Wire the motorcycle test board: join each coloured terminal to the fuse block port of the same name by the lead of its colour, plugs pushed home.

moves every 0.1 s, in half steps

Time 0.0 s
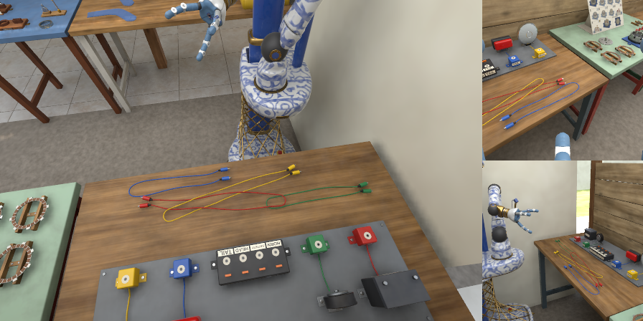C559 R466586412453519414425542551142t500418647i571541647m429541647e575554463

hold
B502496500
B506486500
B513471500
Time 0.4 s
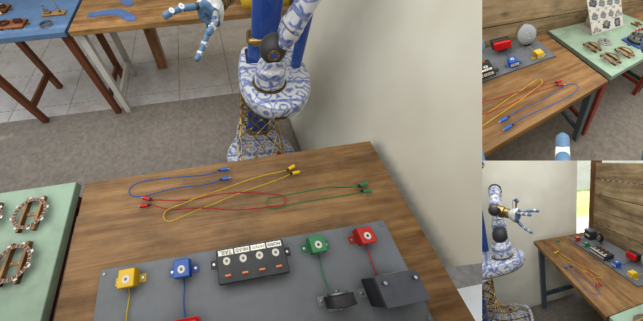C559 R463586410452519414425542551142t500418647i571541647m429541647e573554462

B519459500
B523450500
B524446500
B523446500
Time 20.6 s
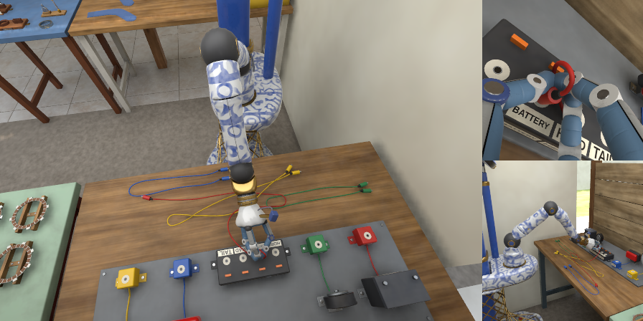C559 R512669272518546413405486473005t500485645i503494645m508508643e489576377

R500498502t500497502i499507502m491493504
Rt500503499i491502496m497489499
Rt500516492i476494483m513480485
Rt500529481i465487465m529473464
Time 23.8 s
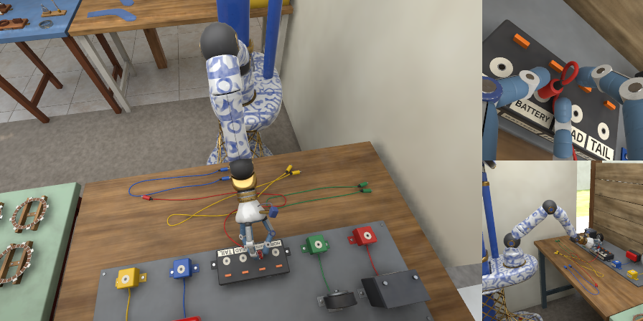C559 R512667274518546413405486473028t500478646i519511647m480512647e489574378

R500512502t500504500i496497500
Rt500504500i495497500m504497500
Rt500499500i495497500m504496500
Rt500499500i495497500m504496500
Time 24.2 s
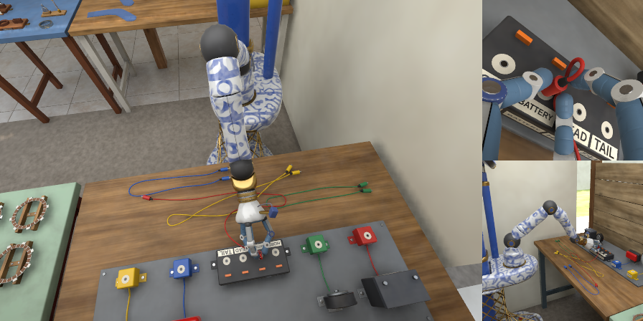C559 R512669275518546413405486473018t500480647i513507647m486510647e489575378

Ri495497500m504495500
Ri495497500m505495499
Ri499500500m506495499
Rm506495499
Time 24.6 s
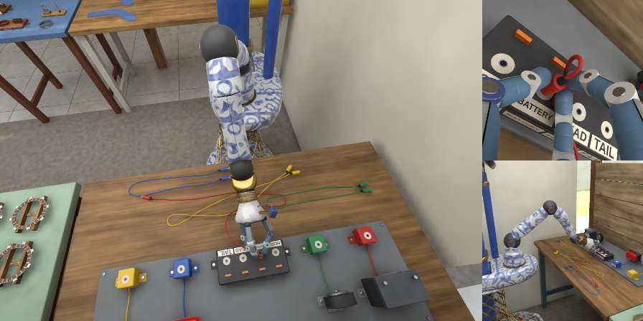C559 R511669275518546413405486473015t500479647i511506648m489508648e489575378

Rm507495499
Ri499500499m507494498
Rm508493498
Ri498499499m505495497
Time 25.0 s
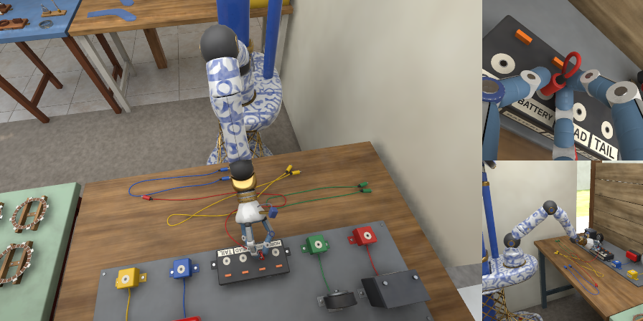C559 R512669275518546413405486473012t500478647i511506647m494506649e489575378

R502500500t500513494i485492491m516488488
Rt500525487i471483478m530481473
R502498500t500535477i462478462m538476456
Rt500534478m537476458
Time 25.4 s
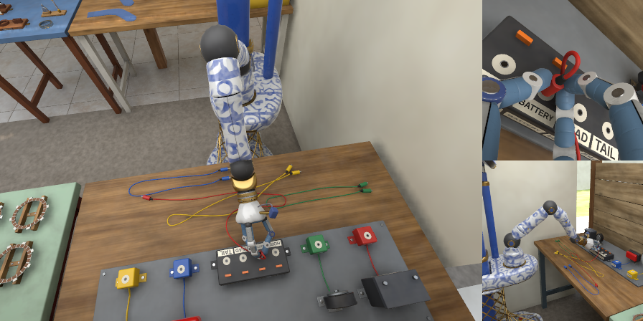C559 R512669275518546413405486473006t500481646i507505645m497505647e489575377

hold
R498498500502500498500i465479464
R496500498506500490500
R496504498509500486500
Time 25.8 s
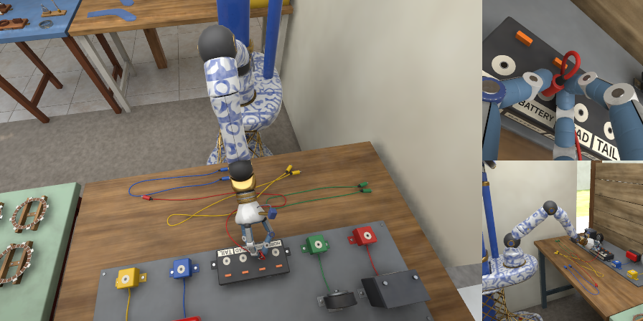C559 R512669274519548414404491473006t500481646i507505645m497505647e488575378

R496510498506500490500
R498516500
R500522500
R500528500
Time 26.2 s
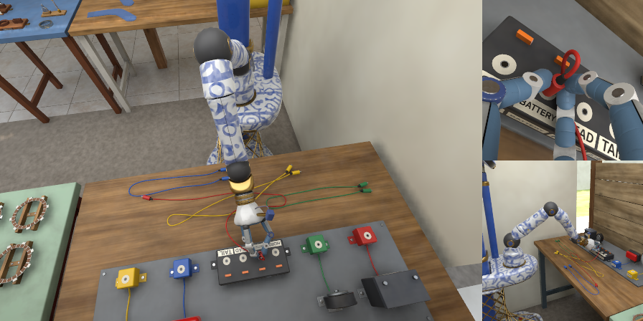C559 R511670274521548415404494473006t500481646i507505645m498505646e485576377

R498528500
R498532500
Rt500532479
R498530500504500502500
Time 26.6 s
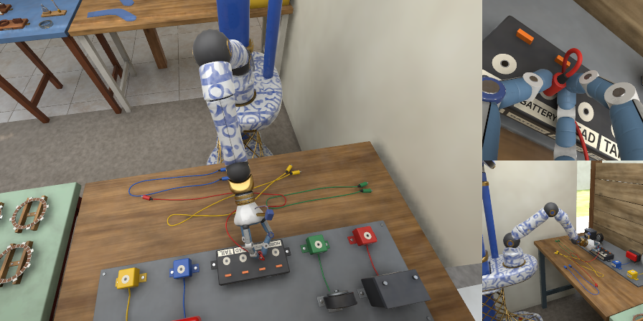C559 R511671274521547414404495473006t500482645i508505646m499505646e484577376

hold
Ri463478463m534476460
R500522500t500530481i465479466m532477463
R500506500t500520489i477486481m519485480
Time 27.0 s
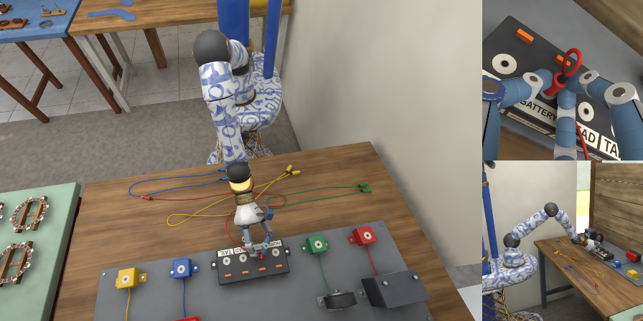C559 R511671274521547414404495473006t500482645i508505646m499505646e484577376

R500496500t500505498i499499496m495499496
R498496500t500497501i510505501m483506500
R498496504t500497501i512505502m482506501
R496492510t500497501i512505502m482505502
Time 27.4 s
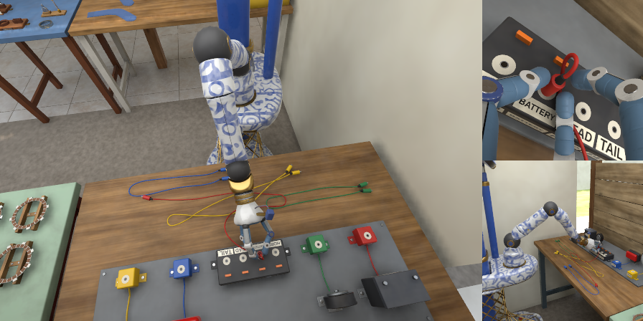C559 R511669275521548415404494473021t500478647i517510646m488510644e484576377

R491486526502500504500i505502501m484504503
R482470551504498508500m485503502
R465452569507494518500t500501500i499500500m489503502
R443440572515490533500t500501500m498501501
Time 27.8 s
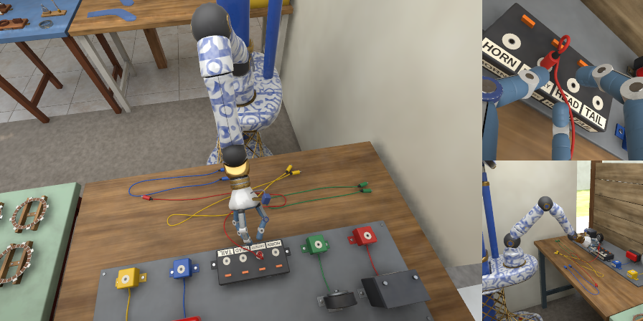C559 R506662286518553417406486470034t500478647i520511647m473513647e484567386

R425440567520488543500m506499500
R412446561524484549500m508498500
R406456554528482551500
R402462548532482553500
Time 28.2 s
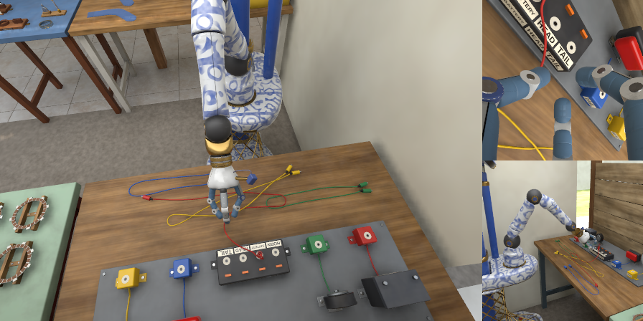C559 R487652298505571430419462456028t500478647i519511646m480512647e483555403

R400466542534480551500
R400472538536478549500
R398478536538478548500
R401484534540478546500
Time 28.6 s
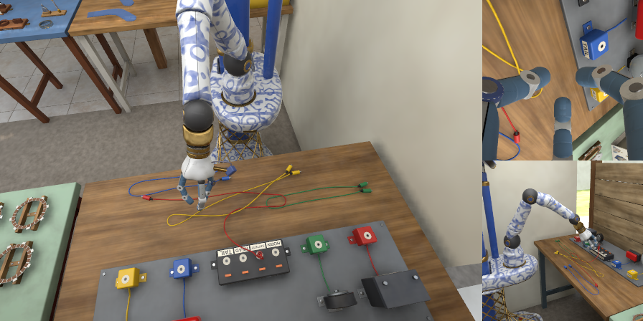C559 R466647307487585449443452434028t500478647i519511646m481511647e477553410

R399490532542478542500
R397494530547478538500e469522477
R397500528547480534500e465528469
R393508528547480530500
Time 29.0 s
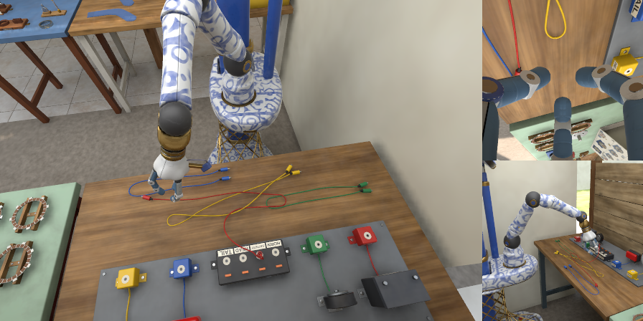C559 R447646313472592471463462415028t500478647i519511646m481511647e471557406

R393520526549482528500
R393534526549482524500
R399550522547484520500
R409570520543488516500
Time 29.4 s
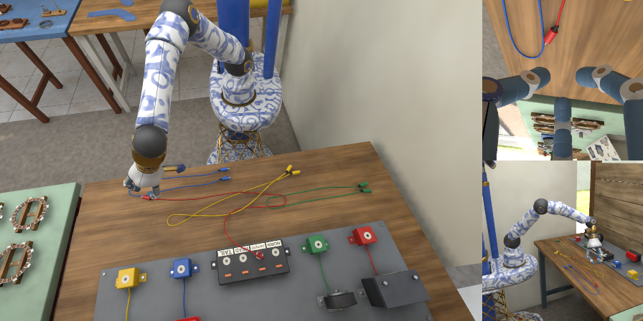C559 R422654320458591502481493402028t500478647i519511646m481511647e463567396

R429582515538490512500
R456578508530492507500
R478560503518496505500e483550463
R494538500508498502500
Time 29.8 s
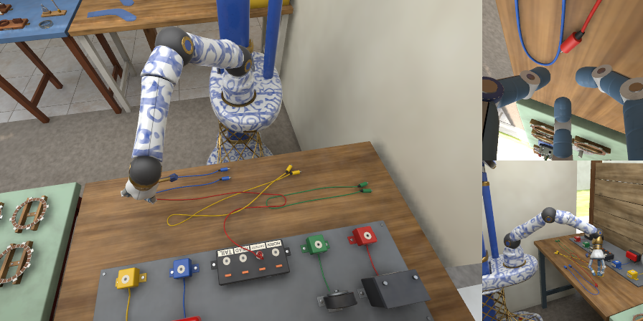C559 R414668322454587516485510402028t500478647i519511646m481511647e459579385

R498518502
R500506500
R500502500500500502500
hold
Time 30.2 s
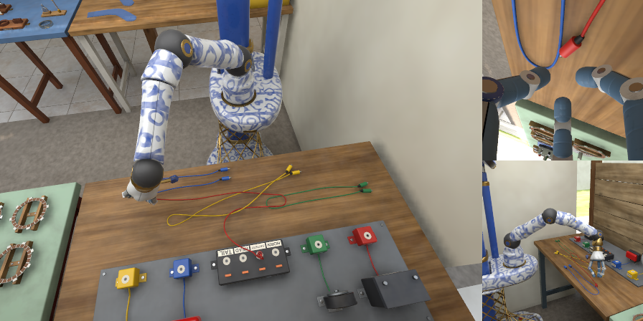C559 R414670322453587516485511402028t500478647i519511646m481511647e458581384

hold
R496512504500500498500
R490528506500502498500
R490546506500504496500
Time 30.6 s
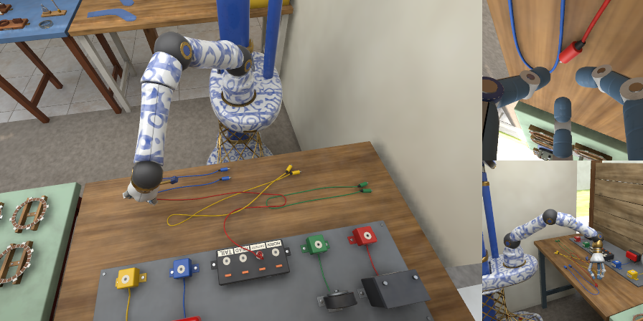C559 R413674323454587517484511402028t500478647i519511646m481511647e457582384

R494554504
R496546502
R500534502
R500522500
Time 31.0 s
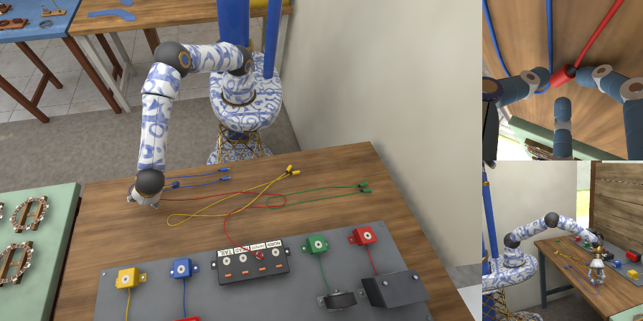C559 R412683323455588517484511402027t500478647i519511646m481511647e456587382

R500516500t500503500i498498500m503498500
R500516500t500505500i498498501m505497500
R498518502t500505500i499499502
R496518504500502500500t500505500i501499503m505497500
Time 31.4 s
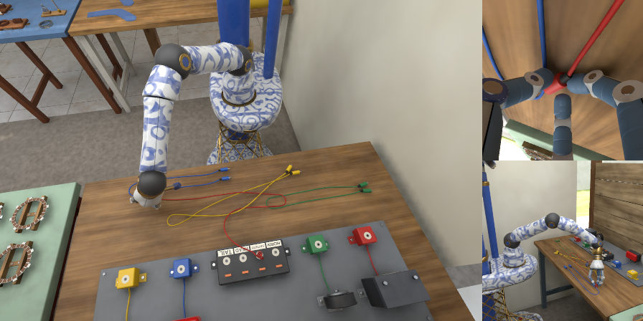C559 R413685323455588517484511402017t500481647i510508643m485509647e456588381

R496520504t500500499i507502503m505497499
R496520502m505497499
Rm505497500
hold
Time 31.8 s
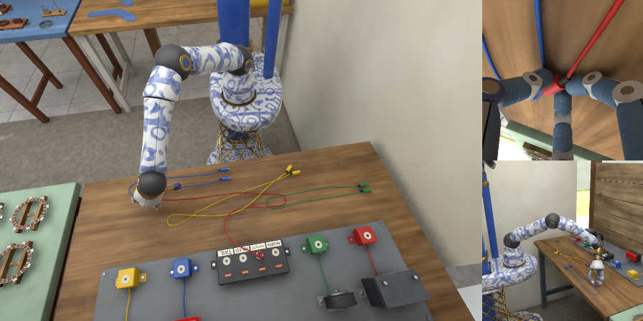C559 R413685323455588517483510402012t500481646i509507642m490506647e456588381

Rt500503499i504500503m503498498
Rt500509496i497496499m511494492
Rt500515493i490492494m518490487
Rt500516493i489491494m518489488
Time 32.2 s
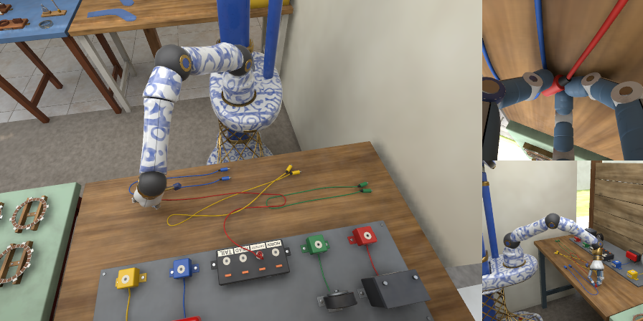C559 R413685323455588517483511402008t500482645i507507642m494505644e456589380

Rm516489489
R496510502t500524487i481486485m524484479
R496502502t500531480i473482475m532480467
R500476502498500498500t500531480i473482474
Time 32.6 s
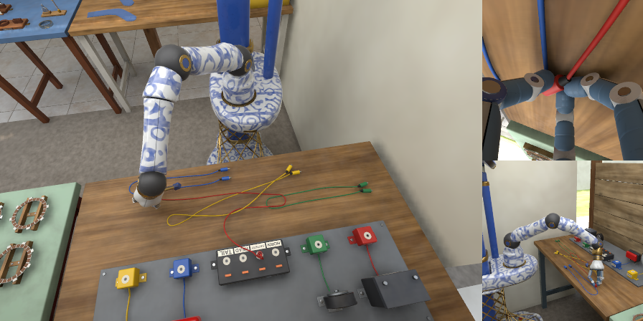C559 R413685323455588518483511402006t500483645i506507642m496506644e456588381

R508440502494500498500t500531480m531479467e501460528
R538416506490498498500t500528482i475482477m529480470e512436541
R576418509486498495500t500523487i480485484m523483478
R604432512482500491500t500525486i479484482m525482476
